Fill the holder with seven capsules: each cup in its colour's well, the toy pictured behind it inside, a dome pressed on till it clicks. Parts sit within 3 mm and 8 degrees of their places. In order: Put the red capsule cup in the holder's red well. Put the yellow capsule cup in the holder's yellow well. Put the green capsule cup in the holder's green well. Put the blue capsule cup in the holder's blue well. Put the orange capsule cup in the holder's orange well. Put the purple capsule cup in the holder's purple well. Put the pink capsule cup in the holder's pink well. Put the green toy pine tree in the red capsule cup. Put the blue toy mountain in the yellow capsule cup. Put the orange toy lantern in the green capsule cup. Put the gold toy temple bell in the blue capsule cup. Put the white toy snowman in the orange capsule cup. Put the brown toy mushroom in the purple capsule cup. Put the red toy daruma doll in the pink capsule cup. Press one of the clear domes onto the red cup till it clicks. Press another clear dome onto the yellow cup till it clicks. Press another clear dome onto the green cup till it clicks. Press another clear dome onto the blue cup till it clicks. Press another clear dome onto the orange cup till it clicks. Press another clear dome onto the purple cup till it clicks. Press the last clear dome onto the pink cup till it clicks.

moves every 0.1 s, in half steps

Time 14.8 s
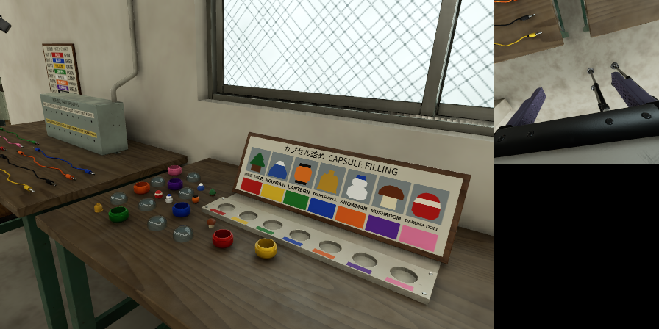C519 R340524443500600499578499438110e276488385

hold
Re499512507
Re495534519
Re496546527
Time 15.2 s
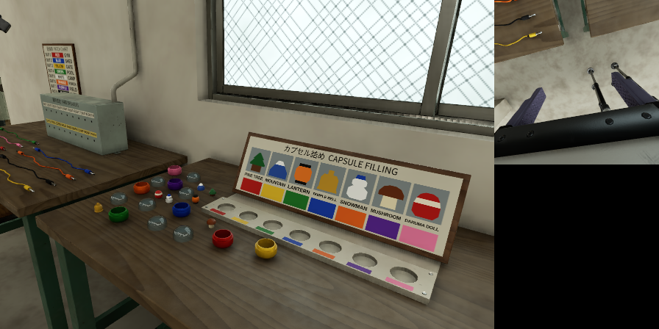C519 R340524443500600499578499437110e275491387

Re498536522
hold
hold
hold
B502498500
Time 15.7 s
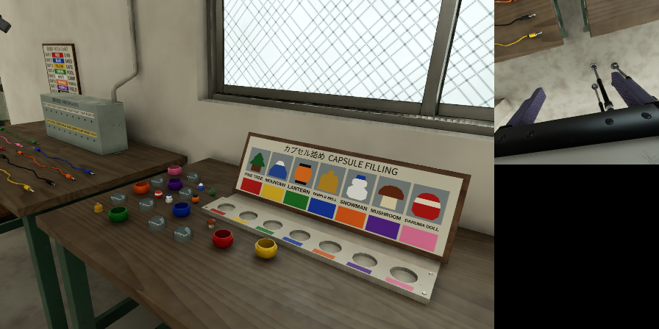C519 R340524443500600499578499437110e275496389

B509493500
B518485500
B527477500
B534471500
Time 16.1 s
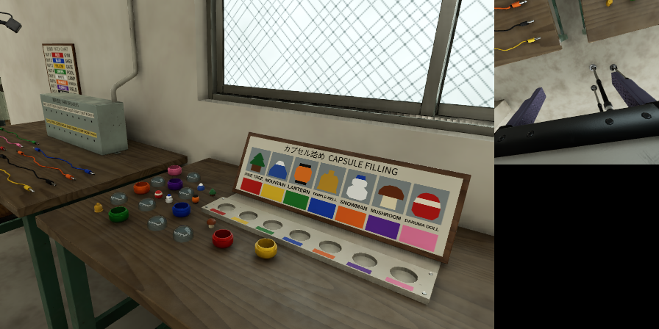C519 R348524445500600499578499438110e283496391

B540466500
B545462500
B548459500
B549458500
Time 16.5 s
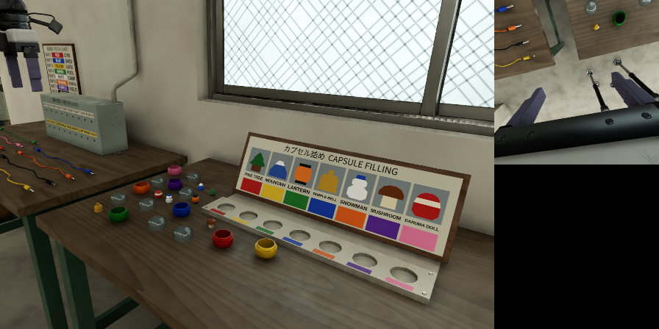C519 R371524449500600499578499437110e306496395

B549459500
B546461501
B542465501
B536470500
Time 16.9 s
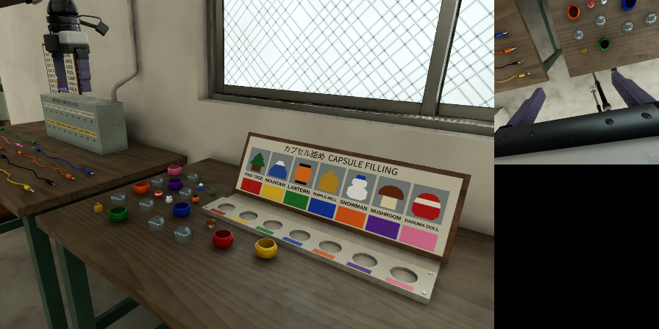C519 R396524454500600499578500438110e331496400

B529476500
B520482500
B511490500
hold
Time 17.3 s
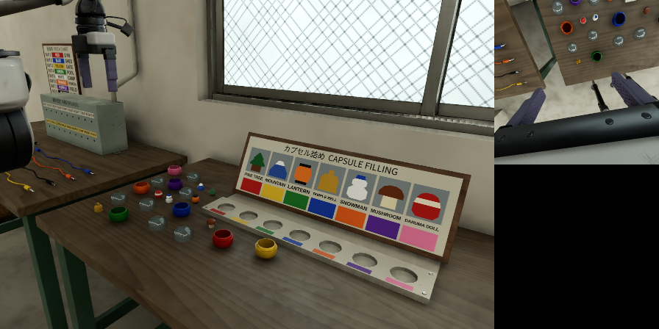C519 R408524457500600499578500438110e343496403

hold
hold
hold
hold
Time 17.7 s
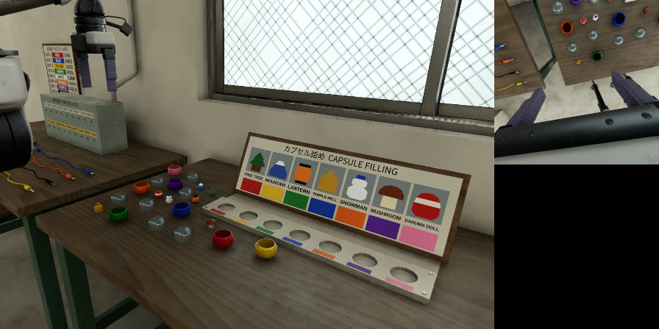C519 R408524457500600499578499438110e343496403

R512512492500500500460
R528524482500500500460
R546538473500500500460
R559548466e509506515
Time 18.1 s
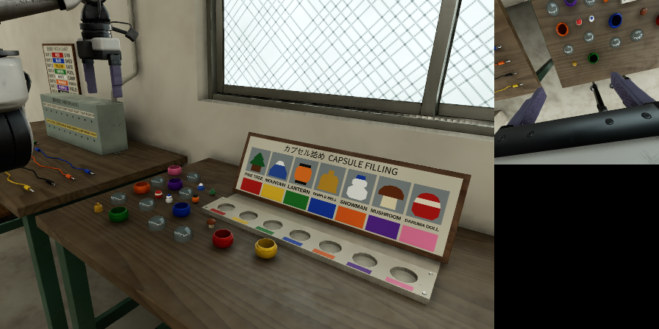C519 R413529453500600499578500438100e343497404

R570560456500498500462e512508520
R576566451e517510527
R580568449e525508533
R582568451e532506539
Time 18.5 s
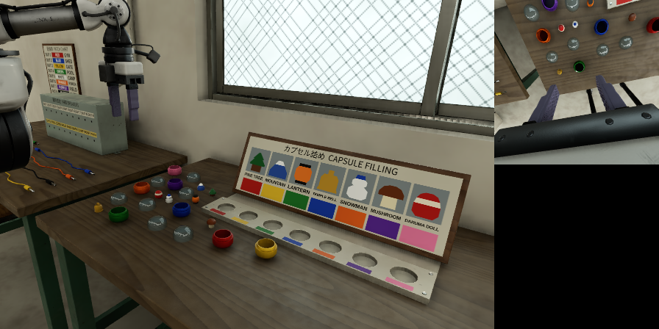C519 R428542444499600500579500438062e347499409

R582568451e540504543
R583568449
R582568451
R582568451
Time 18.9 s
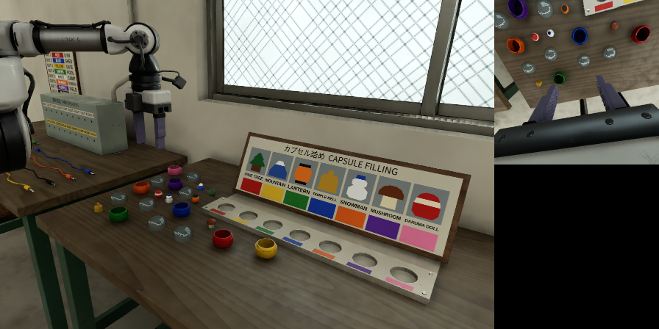C519 R445556433499600499579500438062e357500419

R580568449e568508553
R582568448e576508552
R582568451e585512551
R582568451e593520550
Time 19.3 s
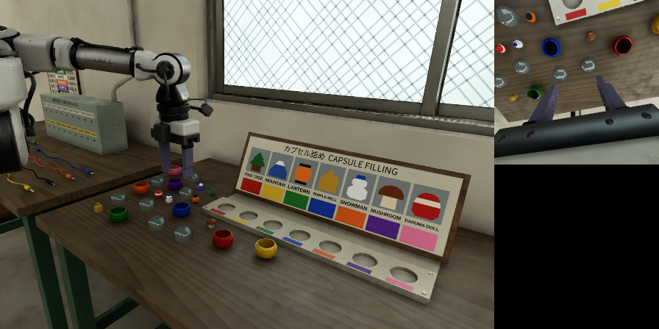C519 R462570423499600499579500438062e373502431

R582566451501498498500e597520546
R580566449e601528541
R575562453e597530533
R567554459e589528524
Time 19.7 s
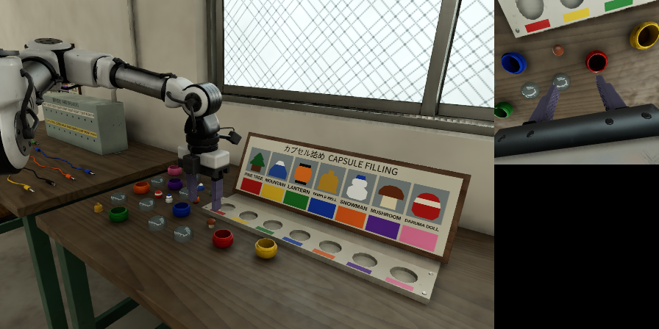C519 R478584413499600500579501439062e394507439

R554542469e570522516
R537530476e549518509
R520516488e525510505
Re510504500
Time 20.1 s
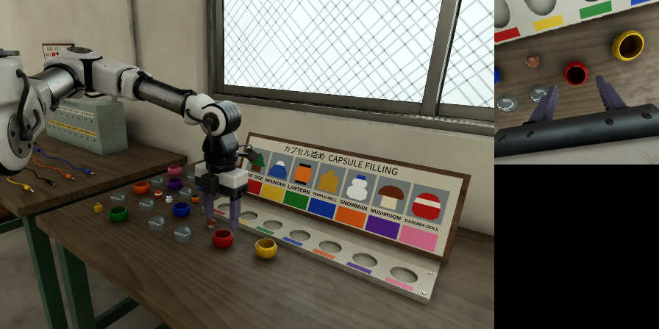C519 R487591408499600500579501439062e406511441

hold
hold
hold
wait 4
R499516502
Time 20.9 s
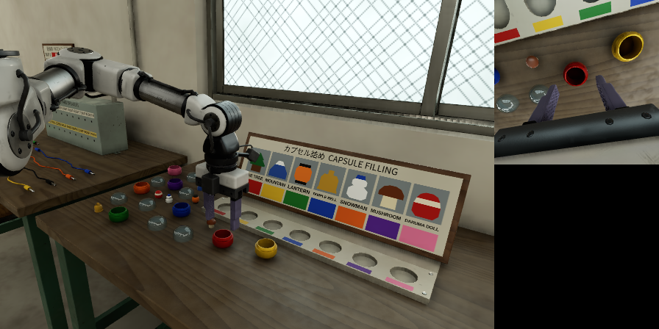C519 R487591408499600500579501439062e406511441

R501532506
R501542506
R502542504
R500534500
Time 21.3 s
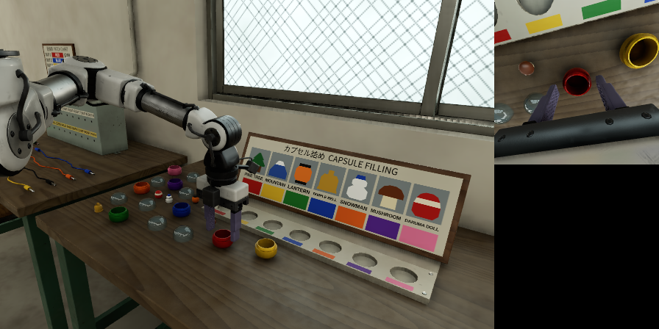C519 R487599409499600500579501439062e407516442

R500524500e507508501
R500512500
hold
R500500500
hold
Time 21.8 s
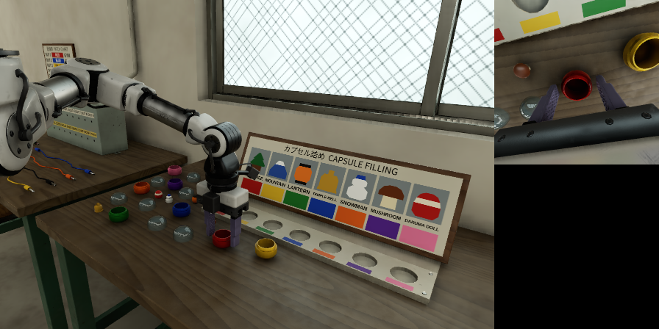C519 R487602409499600500579501439062e407517442

R500500500498500499479
hold
R500500500500500500500
hold
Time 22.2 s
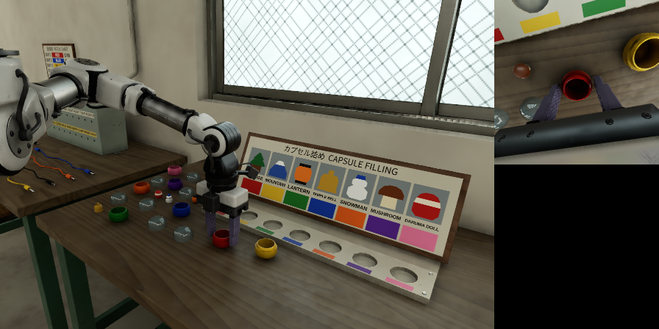C519 R487602409500600500579500439048e407517442

hold
hold
R500496500
R500482500
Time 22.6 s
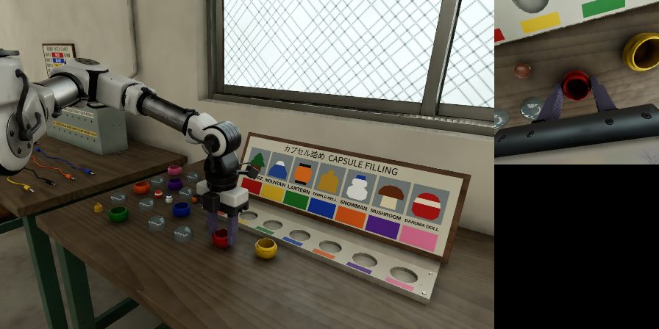C519 R487601409500600500579500439045e407517442

R500464503
R499448520
R499442543
R500456572e467474493
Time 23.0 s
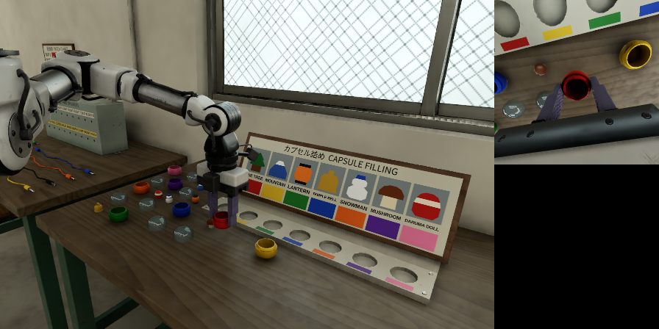C519 R487591415500600500579500439045e404513442

R500474598
R500490611
R500498611
R499504602501500498500e487508500
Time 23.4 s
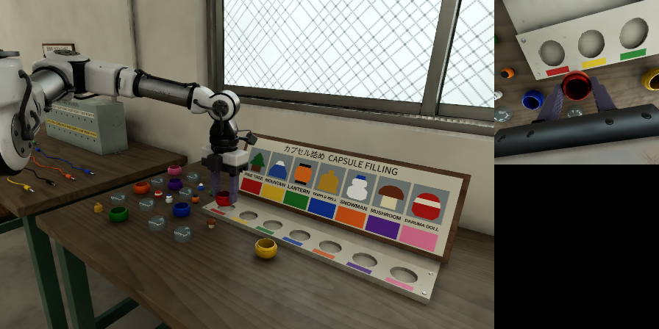C519 R487589437500600499579500439045e398512441

R499510590
R501516568
R501522542
R501516521
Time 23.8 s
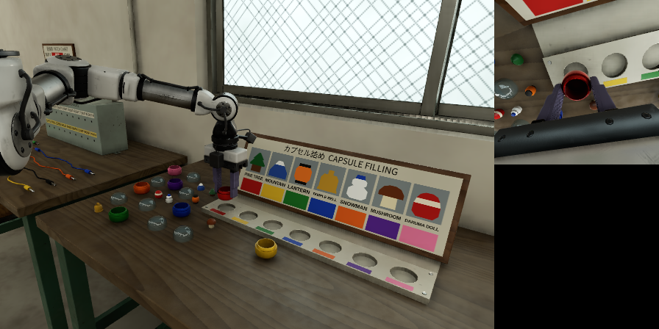C519 R487592449500600499579499439045e398515441

hold
hold
hold
R500514500
R500528500
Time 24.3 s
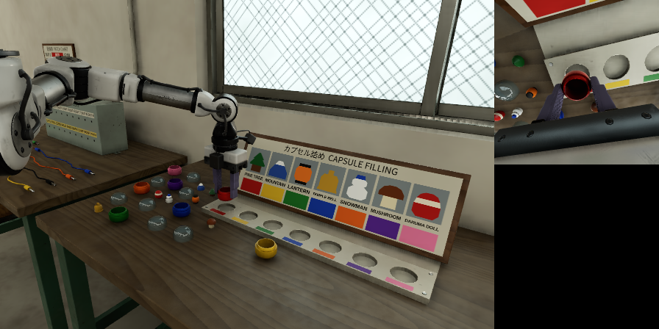C519 R487593449500600500579500439045e398516441

R500534500
R502530501e506514502
R500524500e504504501
R500516500e504504501
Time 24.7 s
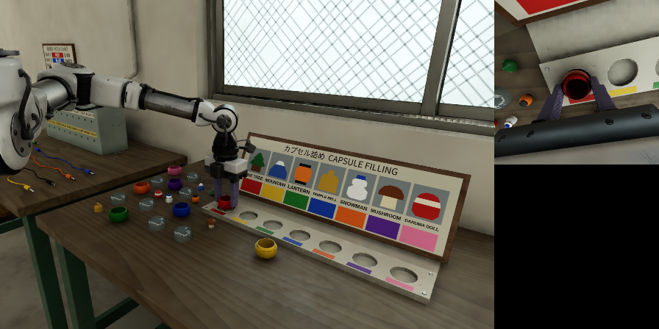C519 R487600450500600500579500439045e399519442

R501508498
hold
R500504500
hold
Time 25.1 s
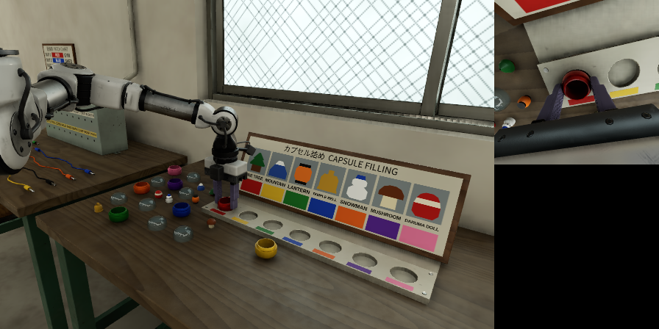C519 R487601449500600500579500439045e399519442

hold
R498500499
R497498497
hold
hold
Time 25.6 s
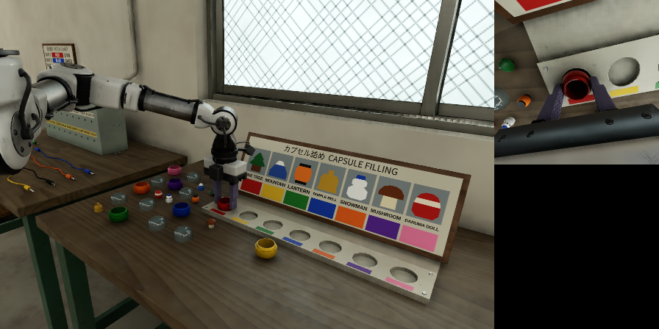C519 R486600449500600500579500439045e399519442

R500502500
hold
hold
R500502500
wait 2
R500502500500498500517
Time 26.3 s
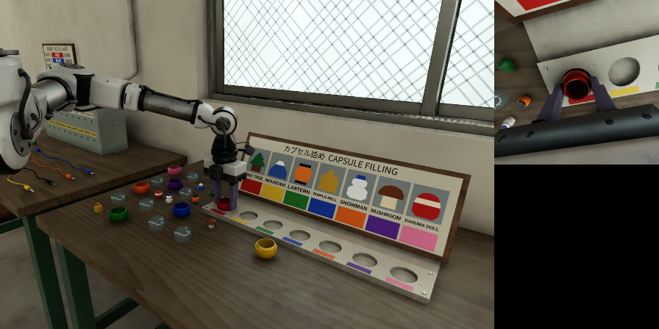C519 R486601449500600500579500439045e399520442

hold
R500502500500500500500
hold
hold
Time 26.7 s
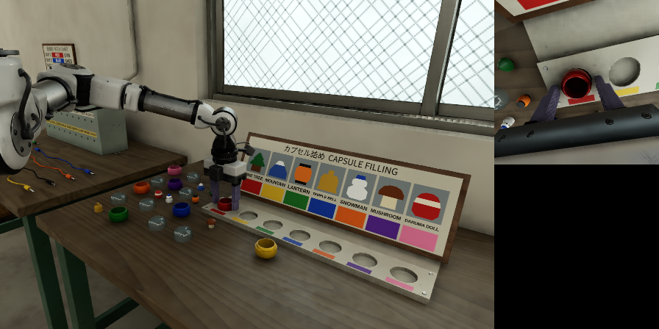C519 R486601449500600500579500439062e399520442

hold
R500490500
R500472500
R506456487
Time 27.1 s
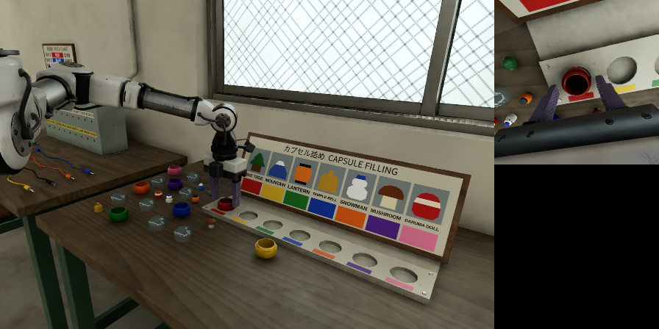C519 R486597449500600500579500439062e398519442

R516452464e510468498
R531462437
R543478416
R549492403e554492503
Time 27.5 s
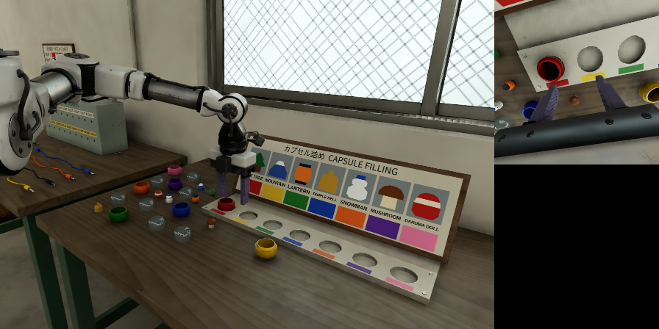C519 R493591435500600500579500439062e403514442

R550500398e563494502
R550502398e570498500
R551502400e574504498
R549502403e578502494
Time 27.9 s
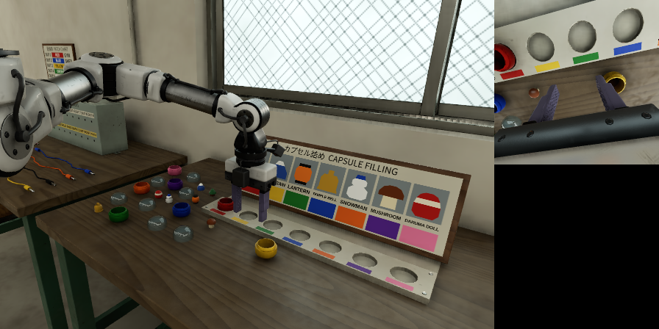C519 R504591415500600500579500439062e417513442

R544502412e572500491
R537502427e559500491
R527502445e545506493
R518500466e532500493
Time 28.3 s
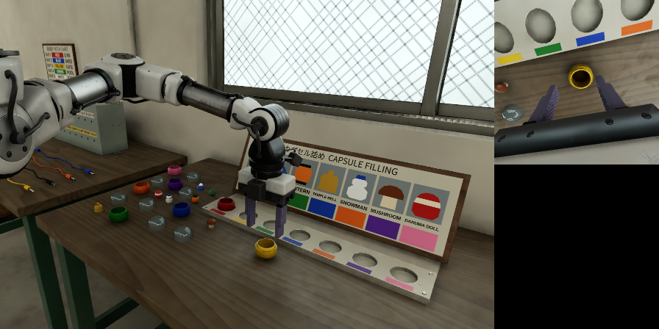C519 R510591401500600500579500439062e430514440

R508500484e513500497
hold
hold
hold
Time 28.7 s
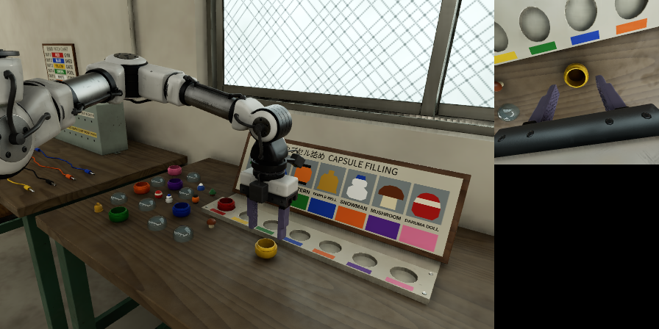C519 R511591400500600500579500439062e432514440

R499516502
R499532502
R500542500
R500542500
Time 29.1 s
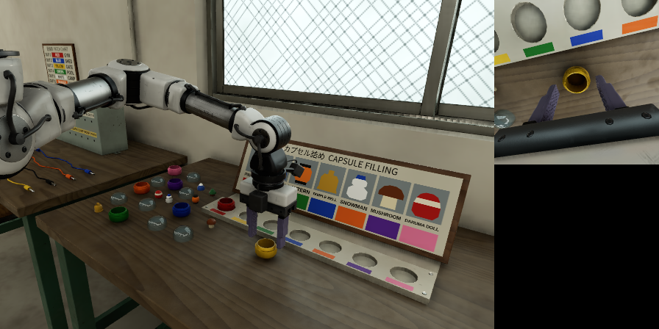C519 R511597400500600500579500439062e433517440

R500534500
R499524502e503506500
hold
R500502500
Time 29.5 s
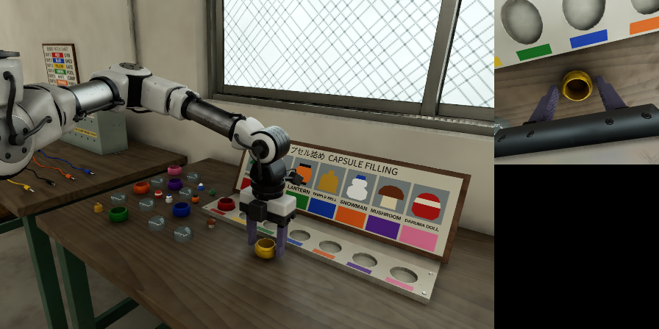C519 R511602400500600500579500439062e433519440

hold
hold
R500502500499500502480
hold
R500500500
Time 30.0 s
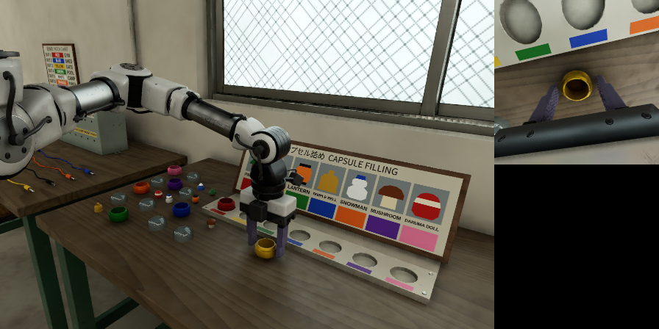C519 R511602400500600500579500439062e433519440

hold
hold
hold
hold
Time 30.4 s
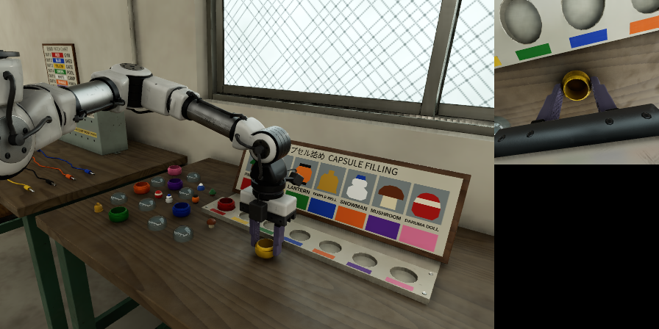C519 R511602400499600500579500439045e433519440

hold
R500498500
R500482500500500500496
R499464504
R495448519
